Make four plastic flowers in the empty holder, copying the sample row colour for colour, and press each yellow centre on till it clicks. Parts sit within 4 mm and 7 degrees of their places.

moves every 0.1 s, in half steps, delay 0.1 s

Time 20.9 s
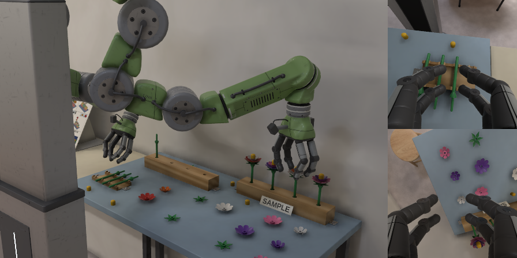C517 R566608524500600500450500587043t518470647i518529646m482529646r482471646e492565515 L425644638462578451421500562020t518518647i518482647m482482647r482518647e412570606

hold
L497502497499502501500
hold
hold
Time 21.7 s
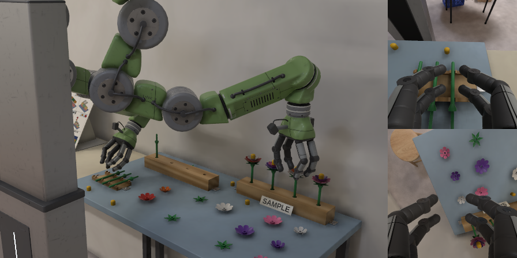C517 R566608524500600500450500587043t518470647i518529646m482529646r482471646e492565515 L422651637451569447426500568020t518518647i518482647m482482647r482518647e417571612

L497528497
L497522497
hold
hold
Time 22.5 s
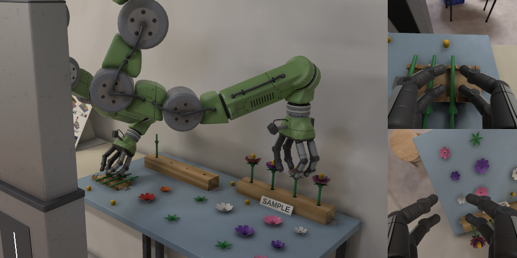C517 R566608524500600500450500587043t518470647i518529646m482529646r482471646e492565515 L422657637452570447426500568020t518518647i518482647m482482647r482518647e417575613

L499500499t500494500i500506500m500505500r500495500
Lt500494500i500506500m500505500r500495500
Lt500495500i500506500m500505500r500495500
Lt500494500i500506500m500505500r500495500
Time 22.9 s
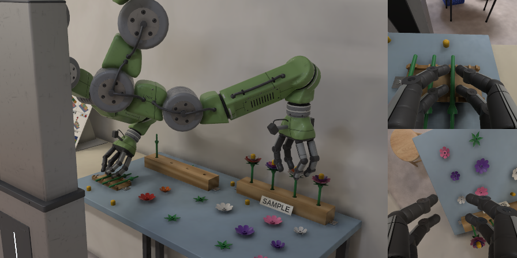C517 R566608524500600500450500587043t518470647i518529646m482529646r482471646e492565515 L422658637451569447426500568006t518511647i518489647m482487647r482513647e417575613

Lt500495500i500505500m500505500r500497500
Lt500498499i500505498m500504498r500496498
L497488500503498497500t500495497i500509495m500509496r500491496
L497466500505498494500t500498497i500505496m500505497r500494497
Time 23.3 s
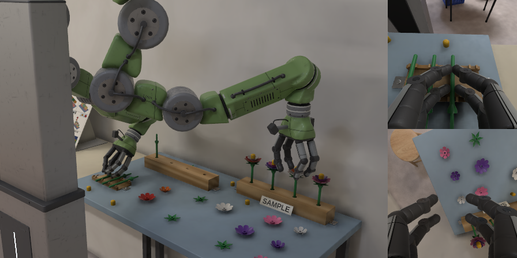C517 R566608524500600500450500587043t518470647i518529646m482529646r482471646e492565514 L422657637451570447426500568000t518506647i518493648m482490647r482511647e417575613

L503450500512496490500
L513448501519494482500t500498499i500504498r500495498
L524456503523492478500
L536466506526492478500
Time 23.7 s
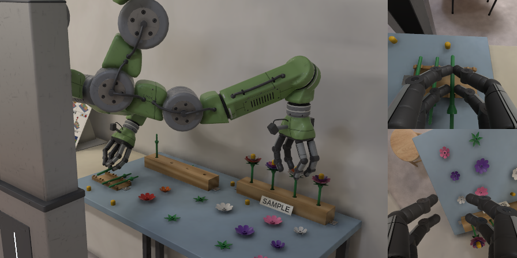C517 R566608524500600500450500587043t518470647i518529646m482529646r482471646e492565515 L424650637459578452425500566000t518507646i518494646m482490646r482510647e412573605

L543476510528492479500
Re501502501 L546482513526492478500e483504465
L546484513528492477500e485506467
Re500494500 L547484511529492478500
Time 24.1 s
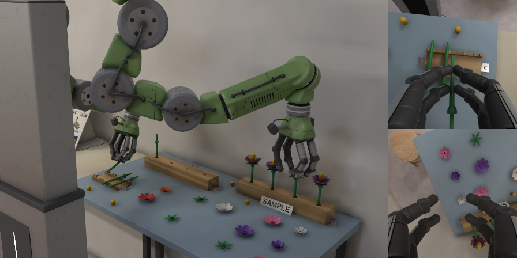C517 R566608524500600500450500587043t518470647i518529646m482529646r482471646e492565515 L434644640476592469420500561000t518507646i518494646m482490646r482510647e406575594

L544484509529492478500
L544482509529492478500
L544484509529492481500
L546484510529492481500
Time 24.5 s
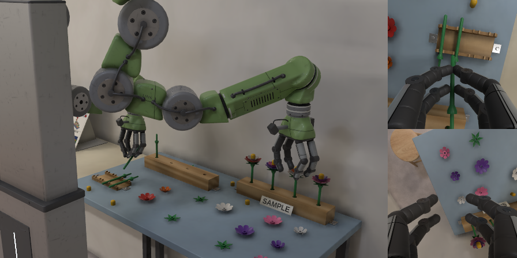C517 R566608524500600500450500587043t518470647i518529646m482529646r482471646e492564515 L443641643490599486418500557000t518507646i518494646m482490646r482510647e404579589

L547486511530492479500
L547486511530492479500
L544486509529492481500i500504498
L544484509532492481500
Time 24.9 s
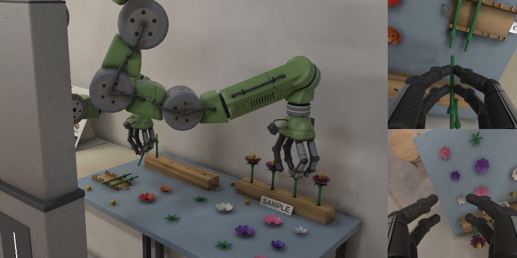C517 R566608524500600500450500587043t518470647i518529646m482529646r482471646e492564515 L453638646504600508414500552000t518507646i518494646m482490646r482510647e401583583

L546484510532492481500t500498499
L546486510532492481500
L547486511532492483500
L546486510532492483500
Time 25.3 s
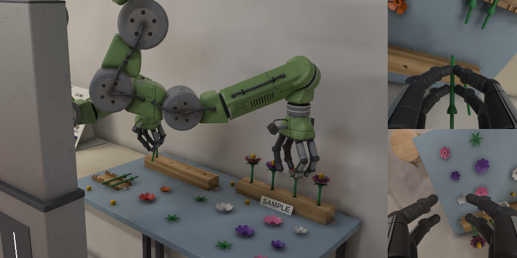C517 R566608524500600500450500587043t518470647i518529646m482529646r482471646e492564515 L465635649517593533411500546000t518507646i518494646m482490646r482510647e397587577

L547488511532492483500
L546494510532494483500
L538506509532494483500
L523522505529494486500
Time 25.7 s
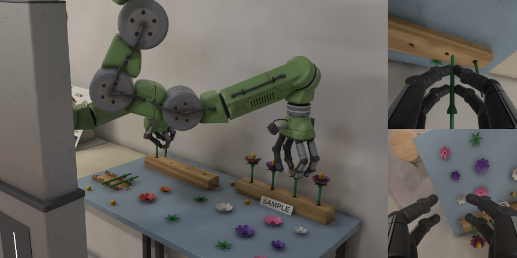C517 R566608524500600500450500587043t518470647i518529646m482529646r482471646e492564515 L474633652523582552409500541000t518507646i518494646m482490646r482510647e396589576

L510526501521496489500
L501516499510498495500
Li500503499
hold
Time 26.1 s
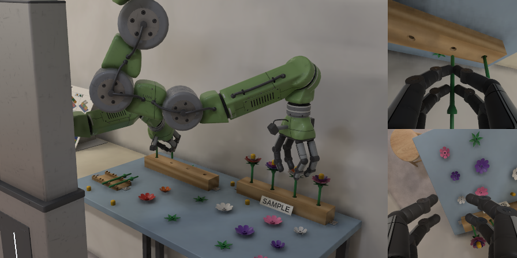C517 R566608524500600500450500587043t518470647i518529646m482529646r482471646e492564515 L478636653527572564408500538000t518507646i518494646m482490646r482510647e394591574

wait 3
L497498500
hold
L497498500
Li500504498
hold
L497500500
L499510499
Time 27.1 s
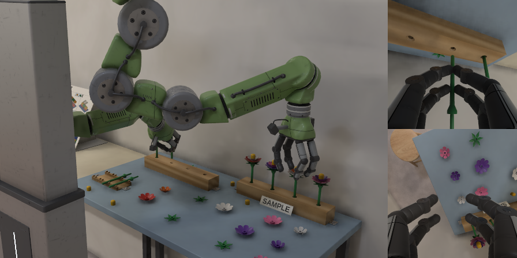C517 R566608524500600500450500587043t518470647i518529646m482529646r482471646e492564515 L478636653526572564408500538000t518507646i518494646m482490646r482510647e394591574

L499520499501500501500
L499522499
L499522499
L499526499
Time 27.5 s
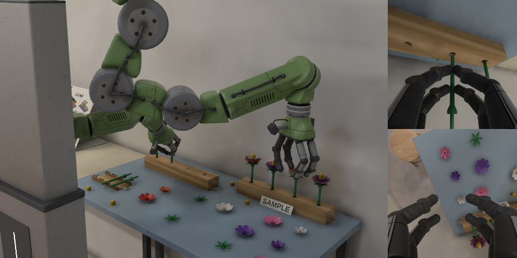C517 R566608524500600500450500587043t518470647i518529646m482529646r482471646e492564515 L478641653526572565408499538000t518507646i518494646m482490646r482510647e395592574

L497532500
L497536500
L497530500
L497520500
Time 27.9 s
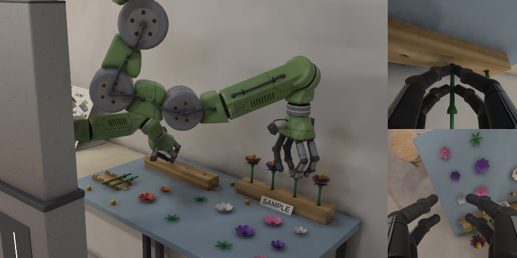C517 R566608524500600500450500587043t518470647i518529646m482529646r482471646e492564515 L478647653526572565408499538000t518507646i518494646m482490646r482510647e395593574

hold
hold
hold
L499498499t500499499i500502499m500504498r500496498
Lt500504500i500496500m500499499r500501499
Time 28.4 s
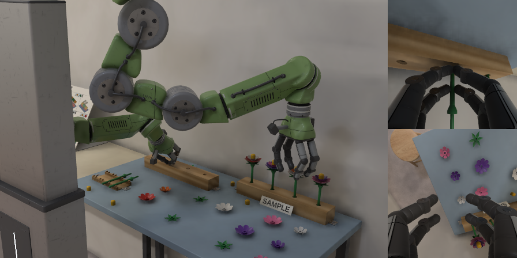C517 R566608524500600500450500587043t518470647i518529646m482529646r482471646e492564515 L478649653526572565408499538000t518507646i518494646m482490646r482510647e395593574

Lt500510501i500490501m500494500r500506500
Lt500510501i500489501m500492501r500507501
Lm500493501r500506501
Lt500503500
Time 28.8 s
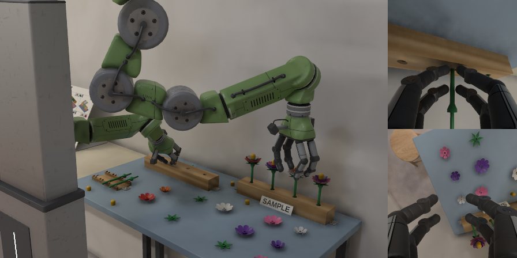C517 R566608524500600500450500587043t518470647i518529646m482529646r482471646e492564515 L478649653526572565408499538013t518515647i518486647m482486646r482515646e395593574

hold
hold
L493488490
L488472475496502502500
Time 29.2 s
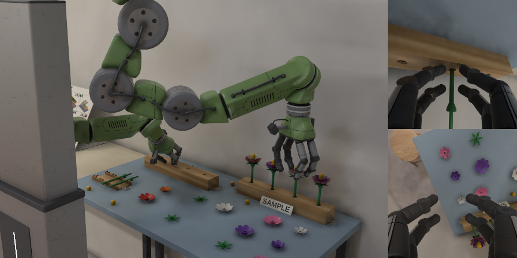C517 R566608524500600500450500587043t518470647i518529646m482529646r482471646e492564515 L478649653526572565408499538020t518518647i518482647m482482647r482518647e395593574

L476460464483504506500
L465460464467506515500
L454470467453510521500
L444484475448512526500
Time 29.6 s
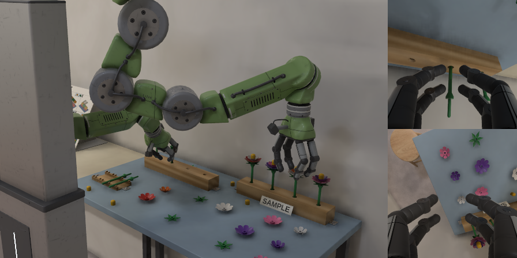C517 R566608524500600500450500587043t518470647i518529646m482529646r482471646e492564515 L473642646524580555409499540020t518518647i518482647m482482647r482518647e392591573

L439496481448514526500
L436500484449512528500
L437500482449512528500
L437500482450512530500
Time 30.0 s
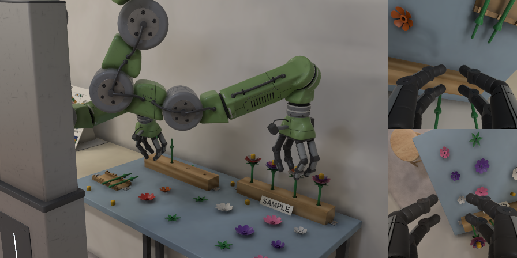C517 R566608524500600500450500587043t518470647i518529646m482529646r482471646e492564515 L461641641511597521413499549020t518518647i518482647m482482647r482518647e397587577

L436502484451512531500
L436502484451512531500
L434502482452512534500
L437504482453512535500
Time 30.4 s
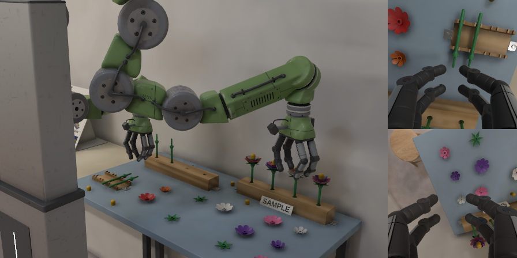C517 R566608524500600500450500587043t518470647i518529646m482529646r482471646e492564515 L446642636488598483418500558020t518518647i518482647m482482647r482518647e405579589

L439508484453512535500
L439512484456512535500
L449520485460512534500e547460569
L469532490467510529500e552476568
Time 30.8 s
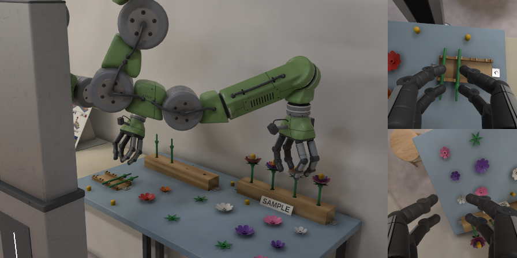C517 R566608524500600500450500587043t518470647i518529646m482529646r482471646e492564515 L435643632465584458423500564020t518518647i518482647m482482647r482518647e411572598

L486528495478506520500
L494514497
hold
hold
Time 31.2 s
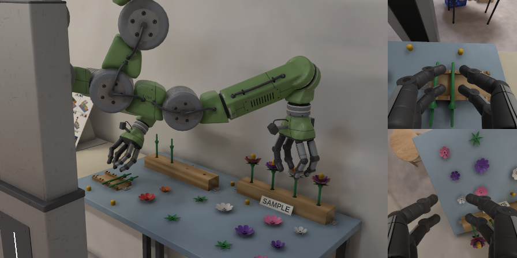C517 R567608525500600500450500587043t518470647i518529646m482529646r482471646e492565514 L430648631451569447426500567020t518518647i518482647m482482647r482518647e419569609

hold
L499500499
L499510499
L494524497
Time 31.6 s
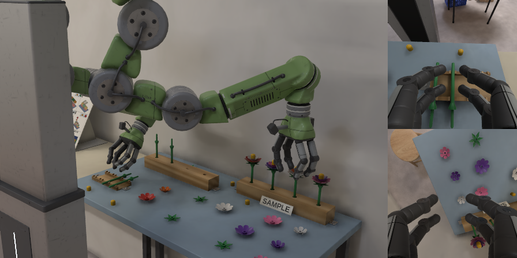C517 R566608524500600500450500587043t518470647i518529646m482529646r482471646e492565515 L430648630452570447426500567020t518518647i518482647m482482647r482518647e419569609

L491534497
L491534497
L496530499
L497526497
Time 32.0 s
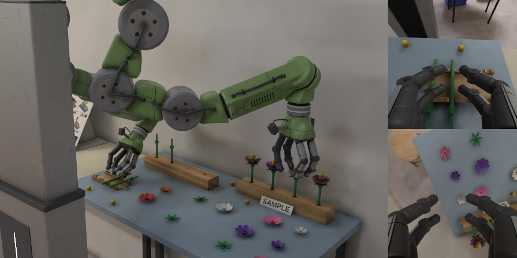C517 R566608524500600500450500587043t518470647i518529646m482529646r482471646e492565515 L429654630451569447426500567020t518518647i518482647m482482647r482518647e419573609

L499518499
hold
hold
hold
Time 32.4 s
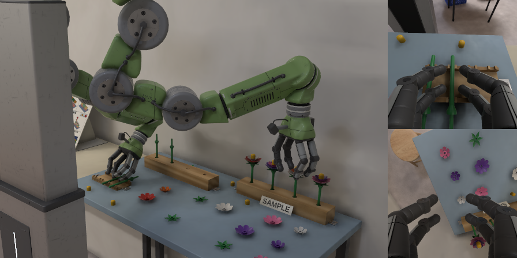C517 R566608524500600500450500587043t518470647i518529646m482529646r482471646e492565514 L429658630452570447426500567020t518518647i518482647m482482647r482518647e419576609

hold
L500498500t500494500i500506500m500505500r500494500
hold
L500500500t500494500i500506500m500506500r500494500
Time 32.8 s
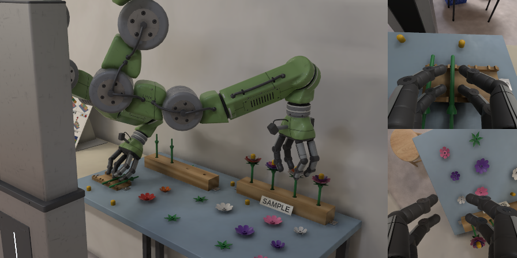C517 R566608524500600500450500587043t518470647i518529646m482529646r482471646e492565515 L429658630452570447426500567015t518515647i518484647m482484647r482516647e419576609

Lt500494500i500506500m500506500r500493500
Lt500495500i500506500m500506500r500494500
Lt500495500i500506500m500506500r500493500
Lt500499499i500502499m500503499r500496498
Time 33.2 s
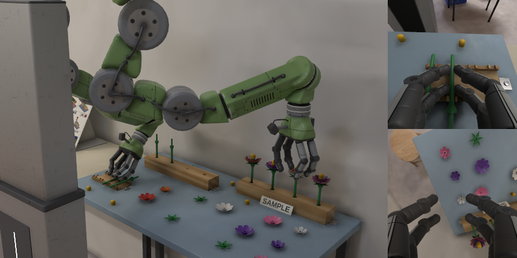C517 R566608524500600500450500587043t518470647i518529646m482529646r482471646e492565514 L429658630452570447426500567000t518507647i518492647m482489648r482510648e420576610

Lt500496498i500506497m500508496r500491496
Lt500493496i500510494m500513493r500487493
L499498499t500492496i500512494m500515493r500485493
L499496499t500499499i500503498m500506497r500494497
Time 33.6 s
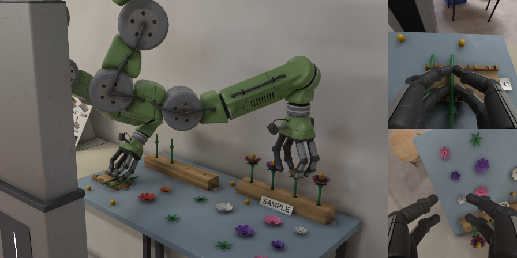C517 R566608524500600500450500587043t518470647i518529646m482529646r482471646e492565514 L429658630452570447426500567000t518506646i518494646m482490647r482509647e420576609

L499492499i500502499m500506498
L500470500505500494500
L506446500511500488500m500506498
L524438501523498478500i500503499
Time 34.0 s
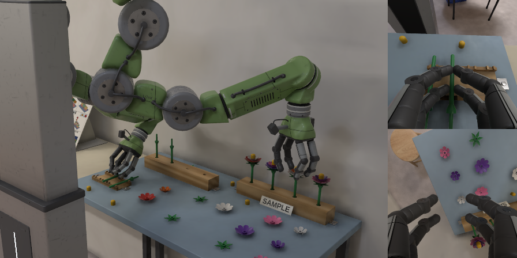C517 R567608525500600500450500587043t518470647i518529646m482529646r482471646e492565514 L430654630454572449426500567000t518507646i518494646m482489647r482509647e418575608

Re501502501 L550444503534498469500e461490433
L569456505540496463500e465506435
L579466506541496462500
L581474507540496463500
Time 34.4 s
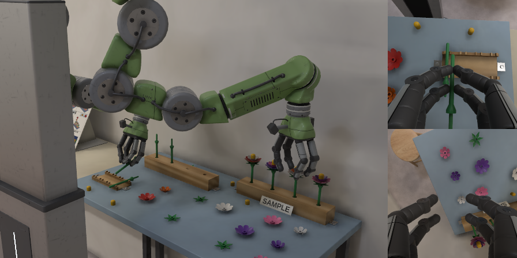C517 R566608524501600500450500587043t518470647i518529646m482529646r482471646e492565514 L442644632473591469425500566000t518507646i518494646m482489647r482509647e411573595

L582474509541496465500
L581478507543496463500
L579478506543498463500
L579478506543498463500
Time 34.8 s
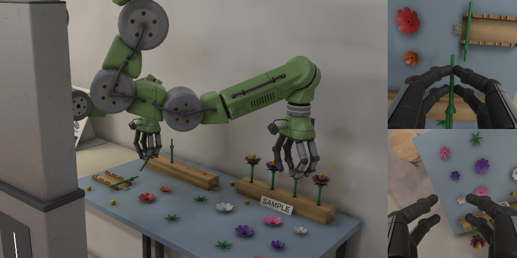C517 R567608524500600500450500587043t518470647i518529646m482529646r482471646e492565515 L460639635498600498423499564000t518507646i518494646m482489647r482509647e405580585

L581478507544498462500
L581480507544496462500
L581482507543496463500
L581486510543496463500
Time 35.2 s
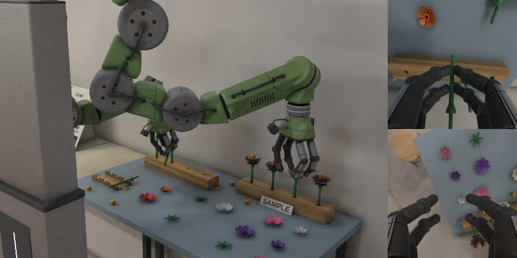C517 R566608524500600500450500587043t518470647i518529646m482529646r482471646e492565515 L478635637522593529422500562000t518507646i518494646m482489647r482509647e400586578

L577492509544498465500
L551512504536498471500
L525526499526500478500
L506524500
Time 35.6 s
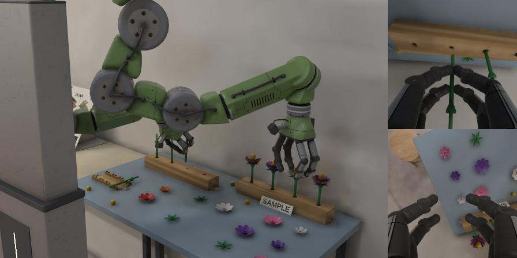C517 R567608524500600500450500587043t518470647i518529646m482529646r482471646e492565515 L492634639540575552420500560000t518507646i518494646m482489647r482509647e397590575

hold
L497500500501500499500
L497500500
hold
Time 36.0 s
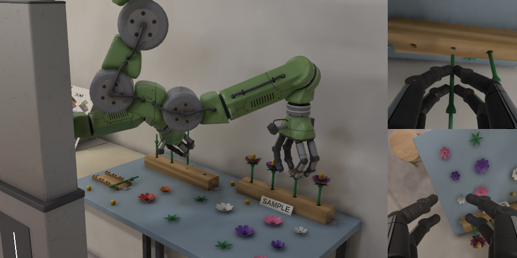C517 R566608524500600500450500587043t518470647i518529646m482529646r482471646e492565515 L493636639542572555421500561000t518507646i518494646m482489647r482509647e395591574

L497502500e500488500
L497510500
L499518501500500497500
L497524500
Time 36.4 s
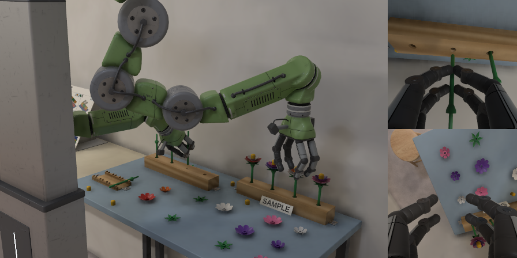C517 R566608524500600500450500587043t518470647i518529646m482529646r482471646e492564515 L493638639542572555421500561000t518507646i518494646m482489647r482509647e395590574

L499522499
L499526499
L497530500
L497534500
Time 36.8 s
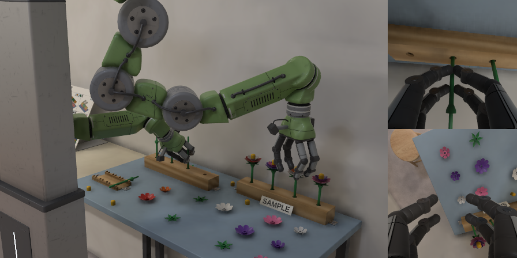C517 R566608524500600500450500587043t518470647i518529646m482529646r482471646e492564515 L493643639543572555421501561000t518507646i518494646m482489647r482509647e395591574

L499530499
L499520499
hold
hold
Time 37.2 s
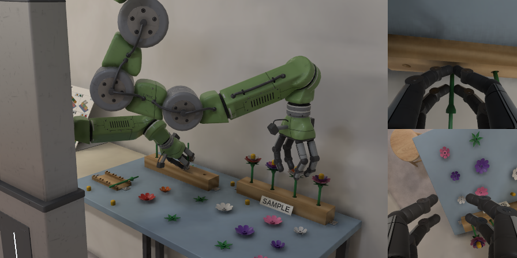C517 R566608524500600500450500587043t518470647i518529646m482529646r482471646e492564515 L493649639543571555420501561000t518507646i518494646m482489647r482509647e396592574

hold
Lt500499500i500501499m500505498r500495498
Lt500505500i500495500m500499499r500502499
Lt500512501i500488501m500492500r500509500
Lt500513501i500486501m500490500r500511500
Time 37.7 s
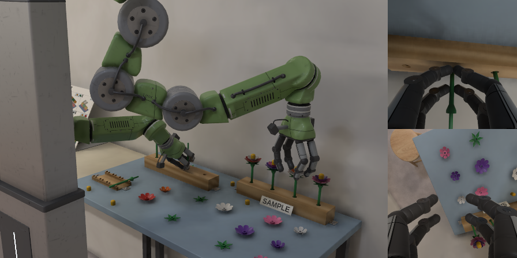C517 R566608524500600500450500587043t518470647i518529646m482529646r482471646e492564515 L493649639543571555421501561002t518509646i518492645m482489647r482511647e396592574

Lm500491500r500510500
hold
Lr500502500
hold
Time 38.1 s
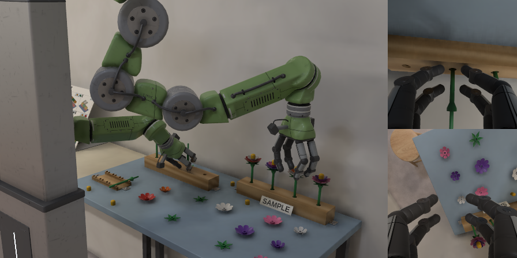C517 R566608524500600500450500587043t518470647i518529646m482529646r482471646e492564515 L493649639543571555421501561026t518521647i518479647m482479646r482521647e396592574

L491488492500502500500
L480470478499506501500
L472460463495518506500
L472462451490536510500
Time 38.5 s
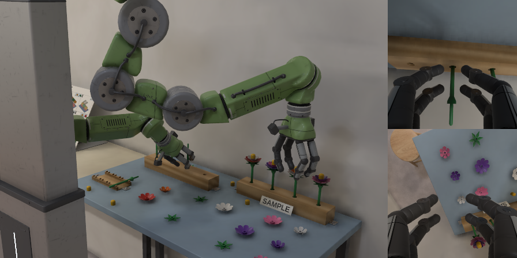C517 R567608524500600500450500587043t518470647i518529646m482529646r482471646e492564515 L491645636544572553423501563026t518521647i518479647m482479646r482521647e393591573

L477474443486548515500
L485488437486554517500
L491498431488556519500
L494504431491554519500
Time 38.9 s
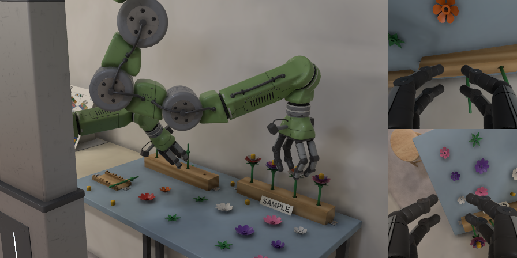C517 R566608524500600500450500587043t518470647i518529646m482529646r482471646e492564515 L487641623550581530448500586026t518521647i518479647m482479646r482521647e387589570

L495506429492554520500
L494506428494554521500
L494504428495554523500
L494504428496554521500
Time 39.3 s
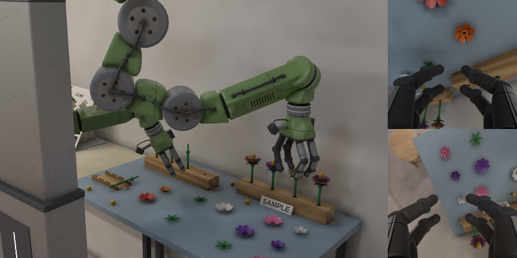C517 R566608524500600500450500587043t518470647i518529646m482529646r482471646e492564515 L486642608544589507484500599026t518521647i518479647m482479646r482521647e387587571

L495504429498554523500
L496504428501554523500
L495504427505556521500
L495504427508554521500
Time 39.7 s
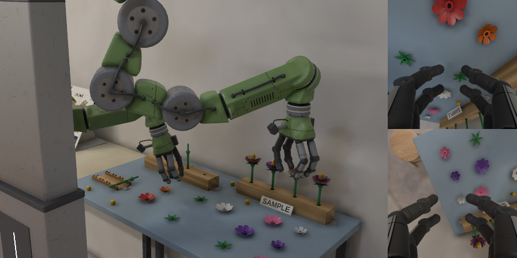C517 R566608524500600500450500587043t518470647i518529646m482529646r482471646e492564515 L484644590527596492528500596026t518521647i518479647m482479646r482521647e393585573

L495504427508554521500
L493504425509554520500
L495506427510554518500
L494512428515554517500
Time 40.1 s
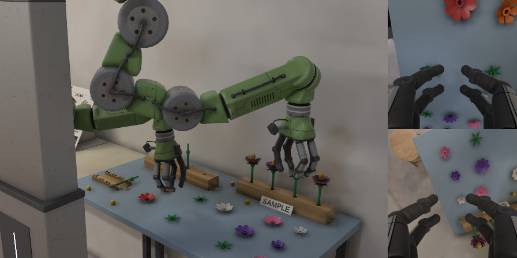C517 R567608524500600500450500587043t518470647i518529646m482529646r482471646e492564515 L483645577512599492559500581026t518521647i518479647m482479646r482521647e398584574

L494520442515548514500
L495530462512540511500
L497528483507526507500
L497514494503512503500
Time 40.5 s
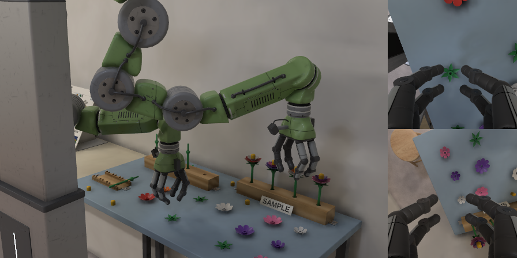C517 R567608524500600500450500587043t518470647i518529646m482529646r482471646e492564515 L482650567500600500582500558026t518521647i518479647m482479646r482521647e405583572

L497504500
hold
hold
L496516499t500505500i500495500m500495500r500505500
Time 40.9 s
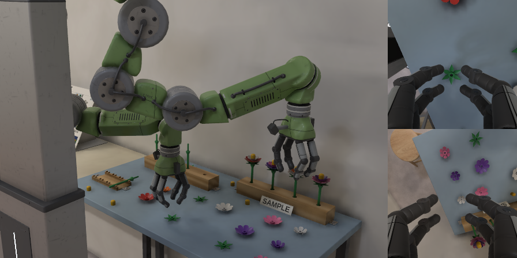C517 R566608524500600500450500587043t518470647i518529646m482529646r482471646e492564515 L482651567500600500583500555026t518521647i518479647m482479646r482521647e406583572

L494534500
L493540502
L496534502
L496530502
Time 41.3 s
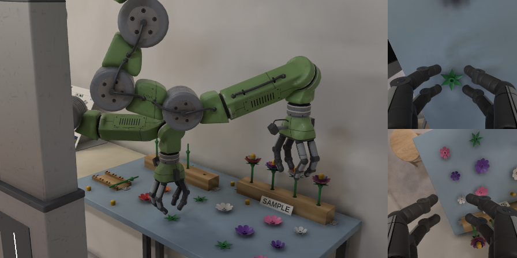C517 R567608524500600500450500587043t518470647i518529646m482529646r482471646e492564515 L482658567499600500583500555035t518526647i518474647m482474647r482525647e406585572

L497522500
L496514499
hold
hold
